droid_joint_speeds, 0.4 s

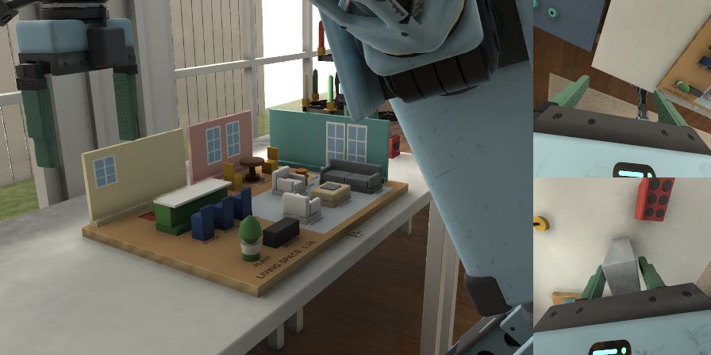R joints 110 100 -95 110 -93 79 94, 335 -563 92, 0 0 -100, -99 -11 0, 56. L joints 8 113 28 122 113 -86 40, 385 376 269, 0 1 -100, 0 -100 -1, 110. Torso joints 409. Base. Camera -3 797 393, 39 -87 -30, -91 -40 -3

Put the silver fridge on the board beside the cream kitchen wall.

[0.00, 0.01, 0.00, 0.00, 0.00, 0.00, 0.00, 0.68, 0.00, 0.00, 0.00, 0.00, 0.00, 0.00, 0.00, 0.00, 0.000, 0.000, 0.000, 0.000]
